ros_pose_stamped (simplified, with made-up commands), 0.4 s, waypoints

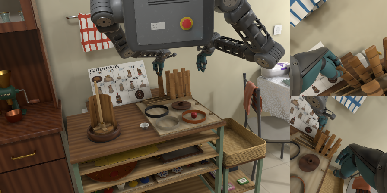R 458 -260 273, 0 0 -100, 98 18 0, 24, tips 15 28 124, 24 66 125, 6 66 126, -10 41 66. L 661 -14 203, 7 3 -100, -95 -29 -8, 3, tips 15 -36 124, 24 -53 126, 6 -56 125, -10 -40 64. Base. Camera -1047 126 749, 92 -1 -38, -5 -100 -8
right_pose: {position: {x: 0.4584, y: -0.2601, z: 0.2726}, orientation: {x: -0.642, y: -0.767, z: 0.000, w: 0.003}}
right_gripper: {position: 0.0236}
right_thumb: {thumb_x: 0.0152, thumb_y: 0.0275, thumb_z: 0.1240}
right_index: {index_x: 0.0236, index_y: 0.0659, index_z: 0.1254}
right_middle: {middle_x: 0.0062, middle_y: 0.0663, middle_z: 0.1257}
right_ring: {ring_x: -0.0100, ring_y: 0.0406, ring_z: 0.0655}
left_pose: {position: {x: 0.6609, y: -0.0138, z: 0.2032}, orientation: {x: -0.804, y: 0.593, z: -0.022, w: 0.032}}
left_gripper: {position: 0.0031}
left_thumb: {thumb_x: 0.0150, thumb_y: -0.0365, thumb_z: 0.1240}
left_index: {index_x: 0.0243, index_y: -0.0531, index_z: 0.1257}
left_middle: {middle_x: 0.0061, middle_y: -0.0560, middle_z: 0.1248}
left_ring: {ring_x: -0.0099, ring_y: -0.0402, ring_z: 0.0635}
base: {forward: 0.0000, left: 0.0000, turn_left: 0.000}

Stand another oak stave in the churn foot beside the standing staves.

right_pose: {position: {x: 0.4586, y: -0.2600, z: 0.2727}, orientation: {x: -0.642, y: -0.767, z: 0.000, w: 0.003}}
right_gripper: {position: 0.0239}
right_index: {index_x: 0.0236, index_y: 0.0660, index_z: 0.1254}
right_ring: {ring_x: -0.0100, ring_y: 0.0406, ring_z: 0.0656}
left_pose: {position: {x: 0.6591, y: -0.0099, z: 0.2360}, orientation: {x: -0.803, y: 0.595, z: -0.022, w: 0.032}}
left_gripper: {position: 0.0003}
left_thumb: {thumb_x: 0.0170, thumb_y: -0.0556, thumb_z: 0.1165}
left_index: {index_x: 0.0213, index_y: -0.0421, index_z: 0.1217}
left_middle: {middle_x: 0.0056, middle_y: -0.0480, middle_z: 0.1212}
left_ring: {ring_x: -0.0099, ring_y: -0.0402, ring_z: 0.0587}
base: {forward: 0.0001, left: 0.0000, turn_left: 0.000}
